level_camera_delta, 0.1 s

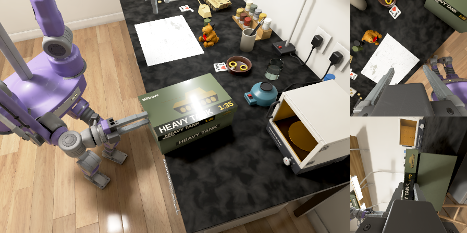R -137 620 457, 90 6 42, -5 100 -3, 29. L -80 461 900, 0 100 0, -48 0 -87, 80. Camera 1501, -4 80 60, 100 5 0

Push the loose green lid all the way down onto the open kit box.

R500501500500500499494 L499500500
